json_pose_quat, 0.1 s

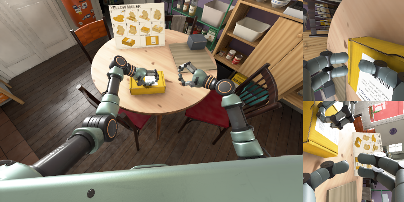R 588 -186 939, 71 67 -24, 31 1 95, 12, tips 0 -15 130, 12 14 131, -12 13 130. L 609 -67 853, 1 -81 -58, 1 58 -81, 14, tips 0 16 129, 12 -15 130, -12 -15 131. Base. Camera 121 -5 1395, 54 -4 -84, -8 -100 0
{"right": {"position": [0.588, -0.186, 0.939], "rotation": [0.186, 0.384, 0.686, 0.590], "gripper": 0.012, "thumb": [0.000, -0.015, 0.130], "index": [0.012, 0.014, 0.131], "middle": [-0.012, 0.013, 0.130]}, "left": {"position": [0.609, -0.067, 0.853], "rotation": [0.008, 0.001, 0.890, -0.457], "gripper": 0.014, "thumb": [0.000, 0.016, 0.129], "index": [0.012, -0.015, 0.130], "middle": [-0.012, -0.015, 0.131]}, "base": [0.000, 0.000, 0.000]}

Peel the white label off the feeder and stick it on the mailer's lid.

{"right": {"position": [0.589, -0.186, 0.938], "rotation": [0.186, 0.385, 0.686, 0.589], "gripper": 0.013, "thumb": [0.000, -0.016, 0.129], "middle": [-0.012, 0.014, 0.130]}, "left": {"position": [0.628, -0.079, 0.849], "rotation": [0.026, -0.005, 0.887, -0.461], "gripper": 0.020, "thumb": [0.000, 0.021, 0.131], "index": [0.012, -0.016, 0.131], "middle": [-0.012, -0.016, 0.131]}}
